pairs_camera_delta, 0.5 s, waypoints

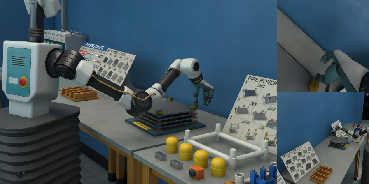R 306 56 2037, 0 98 22, 76 -14 64, 45, tips 19 19 124, 24 79 126, 6 79 125, -10 40 66, -22 39 59. Base. Camera 615, 0 -98 -22

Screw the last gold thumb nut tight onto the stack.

position x=-27 y=+6 z=-24 rotation rx=+0.0 ry=+0.1 rz=-0.6 grip=+4 thumb thumb_x=-5 thumb_y=-4 thumb_z=+0 index index_x=+0 index_y=+0 index_z=+0 middle middle_x=+0 middle_y=+0 middle_z=+0 ring ring_x=+0 ring_y=+0 ring_z=-1 little little_x=+0 little_y=+0 little_z=+0 | base forward=+0 left=+0 turn_left=+0.0
